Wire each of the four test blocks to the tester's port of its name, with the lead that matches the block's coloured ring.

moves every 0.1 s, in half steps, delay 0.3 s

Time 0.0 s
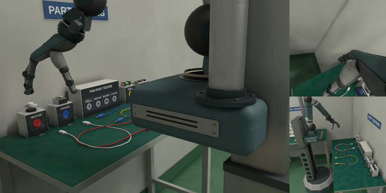C513 R436530411500600499401500512096t515488623i521606624m504606625e525413405

hold
Rm500498500
Ri498500500m500481499
Ri496500500m500456485
Ri495500500m501444462
Rm502457456
Ri498500500m502480467
Rm501495486
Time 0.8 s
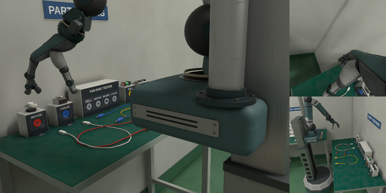C513 R436530411500600499401500512082t515488623i518606624m504563611e525413405

Rm501498493
Rt500501500i499499500m500500495
R496502516500504503500t500511501i499489501
R488504541501512507500t500514501
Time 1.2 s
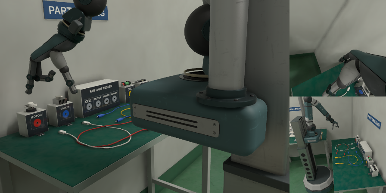C513 R436530411500600499401500512072t515488623i516605624m506543578e525413405

R479508572503520511500t500514499i500485496
R477510603504526516500t500512493i500487489
R481510622506530517500t500513486i501486483
R491510629507532518500t500511484i501489486
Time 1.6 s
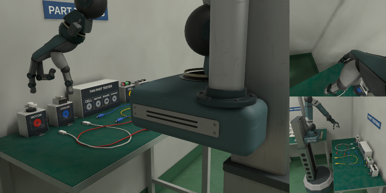C513 R433531419495600500402495520052t515501624i515592625m506544574e522413406

R503510632509532520500t501511488i501490493
R511510631510530518500t501506496i500501500
R521508630511530517500t501508497i501495498m500500498
R532508630511530517500t501504499i501496499m501500500
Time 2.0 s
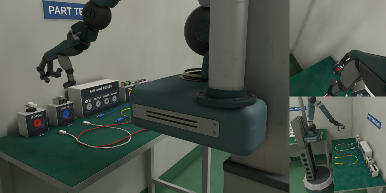C513 R430533445482598506411481541029t516516608i516575608m506544574e513415413

R542508625511530514500t500503499m500500501
R551508623513530513500i500498501m500500501
R559508620514530514500t500501500
R566508615514530514500t500501499i500496499
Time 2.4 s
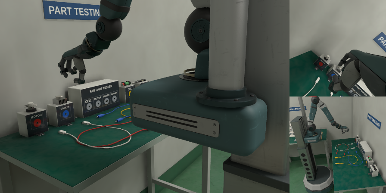C513 R435535472474595518425468558020t517523606i517571607m507543574e508418422

R575508610514530511500t501511497i502487495m500500497
R583508604516528510500t500500501i500501500m499500500
R590506597516528510500t500498501i499504501m500500501
R594506592516530510500
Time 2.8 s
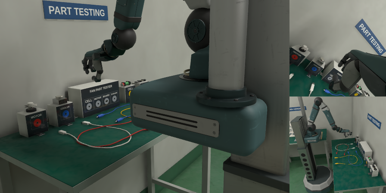C513 R447536497470590533443456569015t517525605i518566606m506544574e507422434

R601506585516528507500
R608506578517528506500
R612506571517528506500
R615506563517528506500
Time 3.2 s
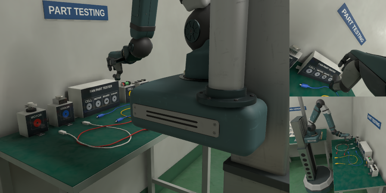C513 R469538519474582550463443574018t517524606i517570607m506544575e510427446

R614504553516528504500
R606504543516524504500
R588504530514520503500
R569504521510516501500
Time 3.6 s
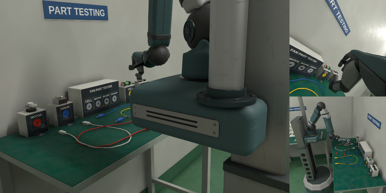C513 R490538531481576562479435573018t517524606i517570607m506544575e516432456

R544502512506510500500
R520500505
hold
hold
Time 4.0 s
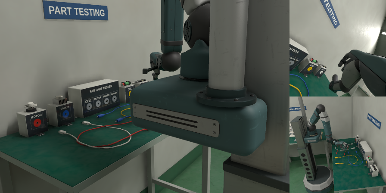C513 R504539536487571570488429570018t517524606i517570607m506544575e522435462

hold
B500500502
B500500507
B500500514
B500500522
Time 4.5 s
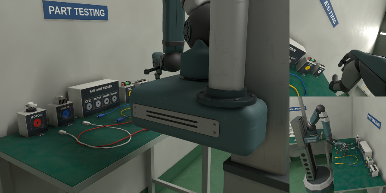C513 R505539536487571570488429570018t517524606i517570607m506544575e522436462

B500500529
R499500499 B500500535
B500500541
B500500547
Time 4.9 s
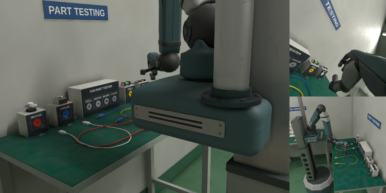C513 R496539534483571569484429569018t517524606i517570607m506544575e518436461

B500500553
B500500558
R499500499 B500500563
B500500568
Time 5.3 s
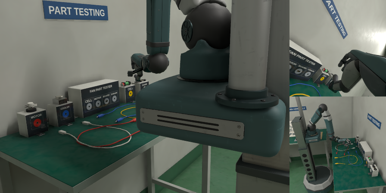C513 R477539526474571566474429566018t517524606i517570607m506544575e509436456

B500500572
B500500575
B500500577
B500500580
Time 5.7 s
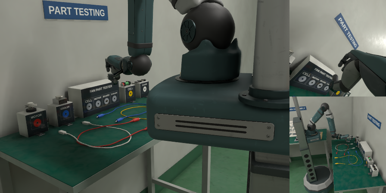C513 R452539509461571559461429559018t517524606i517570607m506544575e497436448

B500500582
R499498499 B500500583
B500500583
B500500584
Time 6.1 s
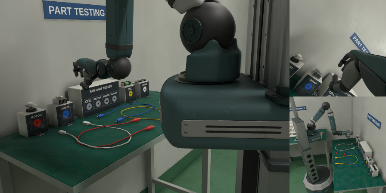C513 R427539484447571548448429548018t517524606i517570607m506544575e485436435

B500500583
R500500500500500500500 B500500582
B500500579
B500500577
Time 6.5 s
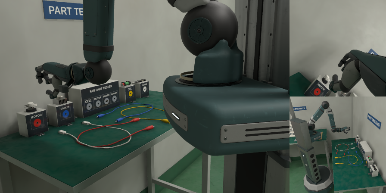C513 R408539451437571533438429533018t517524606i517570607m506544575e477435419

B500500575
B500500571
B500500566
B500500562
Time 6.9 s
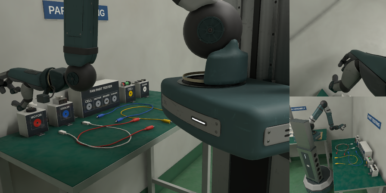C513 R398539413431571515431429516018t517524606i517570607m506544575e473435403

R500500500 B500500557
B500500551
B500500546
B500500540
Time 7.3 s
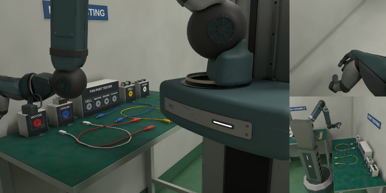C513 R397539389429571503430429504018t517524606i517570607m506544575e473435389

R500500500 B500500533
B500500526
R500500503 B500500520
B500500513
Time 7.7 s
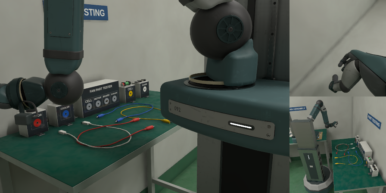C513 R398539371429571495430429495018t517524606i517570607m506544575e474435380

hold
B497500501
B490500502
B482500504
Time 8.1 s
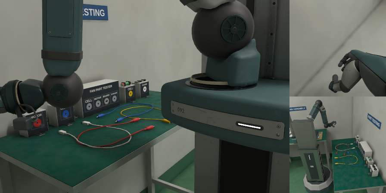C513 R400539365430571492430429493018t517524606i517570607m506544575e475435377

B474500506
B467500507
R500500500500500500500 B460500509
B453500511
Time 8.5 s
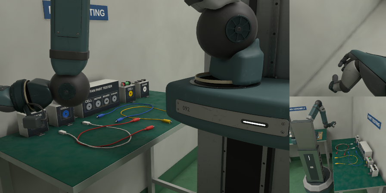C513 R405539369430571491430429492018t517524606i517570607m506544575e480435382

B448499512
B443499513
B438499513
B434499513
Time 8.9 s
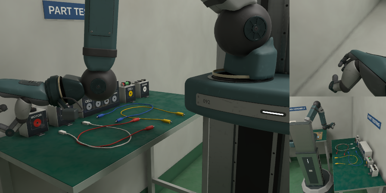C513 R420539379430571489430429490018t517524606i517570607m506544575e494435394

B432499514
B431499514
R500500500 B430499515
B430499515
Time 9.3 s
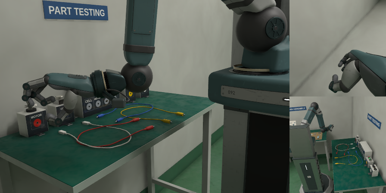C513 R440539394431571486431429487018t517524606i517570607m506544575e514435413

B430499515
B433499515
B436499514
B440499512
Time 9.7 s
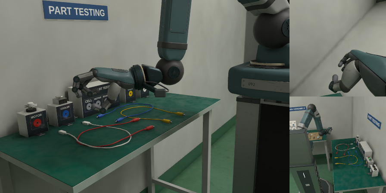C513 R462539412431571483431429483018t517524606i517570607m506544575e535435434

B445499511
B450499510
B456499509
B463500507
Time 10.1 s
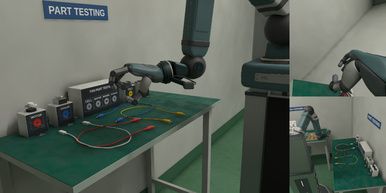C513 R480539428432571480432429481018t517524606i517570607m506544575e552435452

B470500505
B478500505
B486500504
B494500502
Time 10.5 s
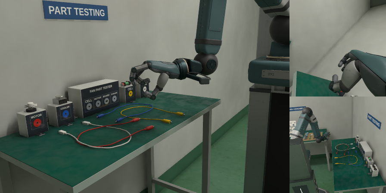C513 R490539438432571478433429479018t517524606i517570607m506544575e562435465

hold
hold
hold
hold
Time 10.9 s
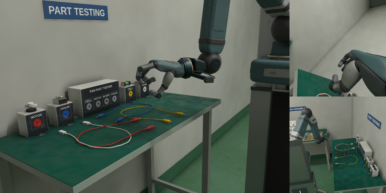C513 R493539440433571478433429479018t517524606i517570607m506544575e564435468

R485510516510502498500
R468520533523504500500
R448530553534506500500
R434538567542508497500
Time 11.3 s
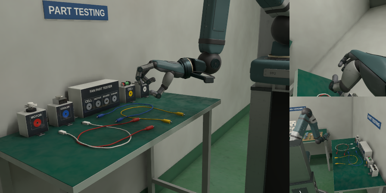C513 R492540442433571481432430477018t517524606i517570607m506544575e564436468

R427538577548506494500
R424534580549504492500
R426532581548502491500
R426530581548500491500
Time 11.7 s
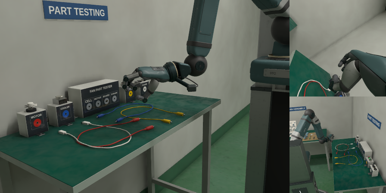C513 R478547456434575506430441460018t517524606i517570607m506544575e558440473

R424530583547498490500
R424534583545496488500
R426542578544494487500
R430550574541494487500
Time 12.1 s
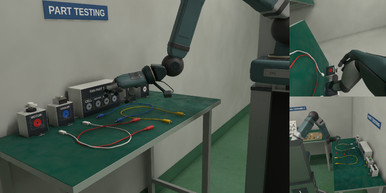C513 R462555474439572533426464443018t517523606i517570607m506544575e552446479

R441556566534494488500
R451556556530494490500
R462548541523494491500
R473536527514496494500
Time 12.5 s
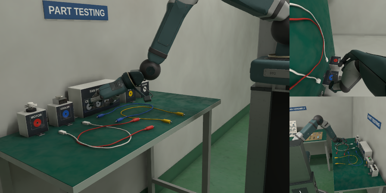C513 R447565491443565551427490432018t517523606i517570607m506544575e544457485

R486520514508498497500
R493508507
R497502503
hold
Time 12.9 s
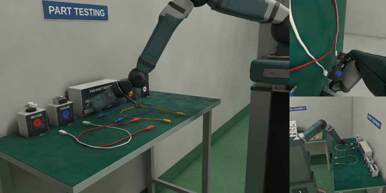C513 R440573498445561557429502429018t517523606i517570607m506544575e540466488

hold
R487514510t500502500
R473530519503502500500t500506499i501495499m500500499
R468536522t500503500i500498501
R468532522500502500500t500507498i501493498m500500498
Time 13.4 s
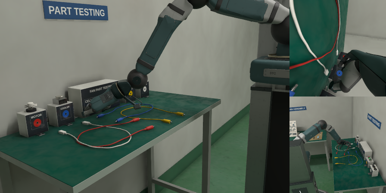C513 R440574498445560557429502429018t517524606i517570607m506544575e539468489

R473530521500504500500t500498500i500500501m500500501
R479530521t500504499i501494498m500500499
R487524513t500497501i499503501m500500501
R496516504
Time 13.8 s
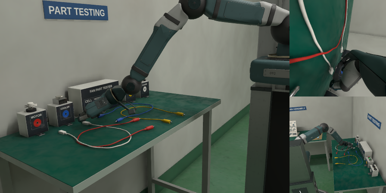C513 R433581503446560559428503431011t517529606i518565607m506544573e536479491

R501510499
R501510499500500500500t500498501i499505502
Rt501498501i499505503
Ri499506503
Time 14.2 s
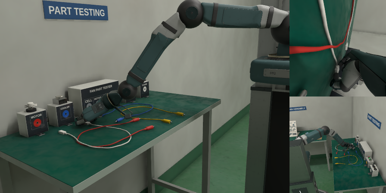C513 R431585506446560560427503431011t517528606i518564606m506543574e536483492

Rt501504501i500498503
Rt501504500i500497502
Rt501505500
Rt501504500i500496501
Ri501496501
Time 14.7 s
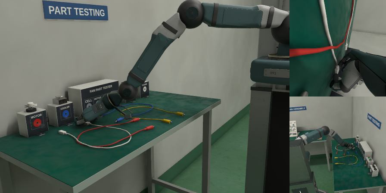C513 R431585505446559559427502431012t516528607i518564607m506543574e536483491

R503510506i501495501
Rt501498500i500499500
Rt501503497i501495497m500500499
R503512506t501509495i502490495m500500497
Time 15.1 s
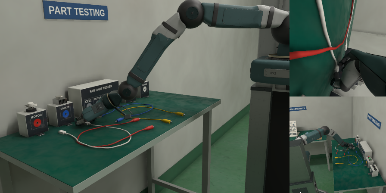C513 R430584505446559559427502431006t517532607i518562608m506543574e536483491

Rt502513494i503487493
Rt501511495m500500497
Rt501511496i502486494m500500497
R504512501m500500497
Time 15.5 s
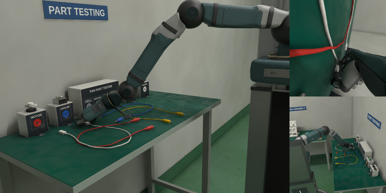C513 R430585505446559560427502431004t518533605i518561607m506544572e536483491

Rm500500497
Rt501511495i503486493m500500497
hold
Rm500500497
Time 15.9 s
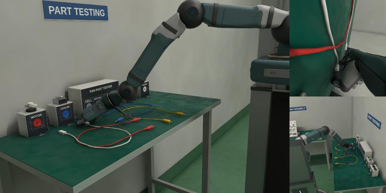C513 R430584505446559560427502431003t518534606i518561608m506544568e536483491

hold
hold
R504514501500500497500i501486492m500501498
hold
